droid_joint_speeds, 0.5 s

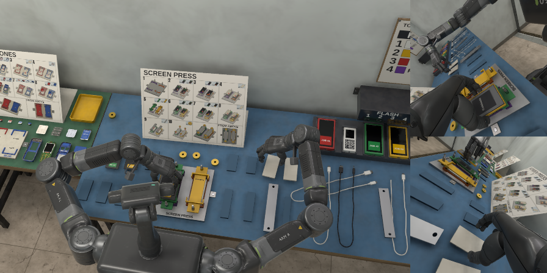R joints 89 52 -70 68 115 -85 -67, 558 -310 50, 0 2 -100, 12 99 2, 56, tips 15 11 125, 23 82 125, 6 83 125, -10 40 66, -21 39 59. L joints 89 44 -68 119 103 -70 -16, 384 59 85, -1 -2 -100, -1 100 -2, 54, tips 15 -9 124, 24 -78 126, 7 -78 125, -10 -43 56, -22 -41 51. Torso joints 199. Base. Camera -438 -334 1635, 55 15 -82, 19 -98 -6

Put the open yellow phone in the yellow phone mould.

[-0.01, 0.00, 0.00, 0.00, 0.00, 0.01, 0.00, 0.41, 0.000, 0.000, 0.000, 0.000, 0.000, 0.000, 0.000, 0.000, 0.000, 0.000, 0.000, 0.000, 0.000, 0.000, 0.000, 0.02, -0.55, -0.19, -0.31, -0.29, 0.12, 0.22, 0.59, 0.000, 0.000, 0.000, 0.000, 0.000, 0.000, 0.000, 0.000, 0.000, 0.000, 0.000, 0.000, 0.000, 0.000, 0.000, 0.003, 0.000, 0.000, 0.000]
